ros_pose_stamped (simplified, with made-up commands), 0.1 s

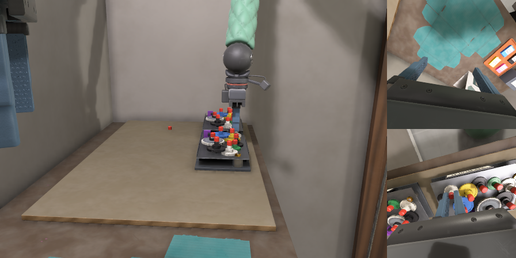R 222 -612 886, 1 0 -100, 42 91 1, 13. L 739 -13 1094, 0 0 -100, 0 100 0, 110. Base. Camera 693 297 1153, -33 -91 -26, -94 34 0
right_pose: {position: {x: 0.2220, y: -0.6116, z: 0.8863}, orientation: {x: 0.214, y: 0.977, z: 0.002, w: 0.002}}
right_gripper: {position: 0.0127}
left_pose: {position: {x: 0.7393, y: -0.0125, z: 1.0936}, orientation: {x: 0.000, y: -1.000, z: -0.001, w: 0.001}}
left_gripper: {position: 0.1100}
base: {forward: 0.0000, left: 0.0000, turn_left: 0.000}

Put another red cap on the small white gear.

right_pose: {position: {x: 0.2216, y: -0.6118, z: 0.8849}, orientation: {x: 0.214, y: 0.977, z: -0.002, w: 0.001}}
right_gripper: {position: 0.0227}
left_pose: {position: {x: 0.7394, y: -0.0127, z: 1.0936}, orientation: {x: 0.000, y: -1.000, z: -0.002, w: 0.001}}
base: {forward: -0.0001, left: 0.0000, turn_left: 0.000}
